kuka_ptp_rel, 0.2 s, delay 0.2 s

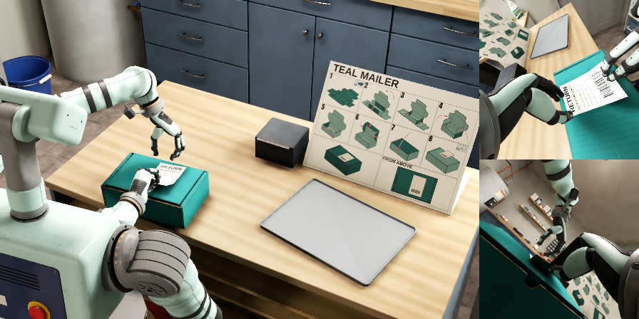R joints 25 11 -53 122 -31 -90 85, 457 -16 108, 80 -3 -60, 60 -2 80, 0, tips 12 28 104, 15 36 103, 3 39 104. L joints 87 26 -60 57 127 -94 2, 554 -1 117, -24 15 -96, -23 95 21, 31, tips 13 -18 104, 18 -61 105, 4 -61 105. Torso joints 256. Base. Camera -663 -680 1178, 73 28 -62, 34 -94 -2

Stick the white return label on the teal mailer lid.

R: PTP_REL {A1 0.00, A2 -0.08, A3 -0.06, A4 -0.07, A5 -0.06, A6 -0.03, A7 0.02}
L: PTP_REL {A1 -1.45, A2 0.17, A3 -0.25, A4 1.58, A5 -1.34, A6 1.25, A7 0.04}
L: GRIP(30.9)
